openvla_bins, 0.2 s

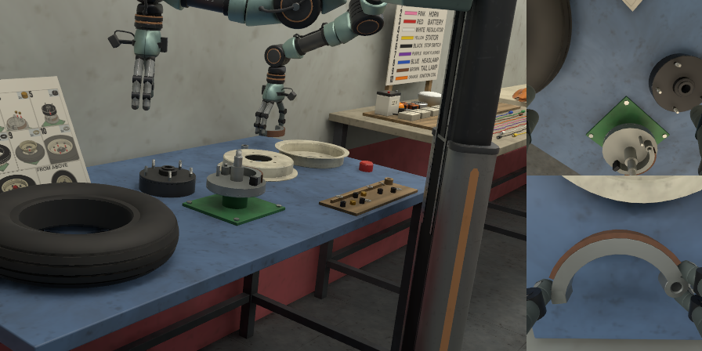R 26 -157 2284, -9 96 28, -58 18 -80, 102, tips 0 -60 146, 12 60 147, -12 59 147. L -258 -171 1529, -9 96 27, -3 -27 96, 126, tips 0 75 145, 12 -74 147, -12 -74 147. Base. Camera 528, 9 -96 -27

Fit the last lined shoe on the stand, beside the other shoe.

129 122 126 128 128 128 176 128 128 128 128 128 128 128 128 128 128 128 128 128 128 128 255 128 128 128 128 128 128 128 128 128 128 128 128
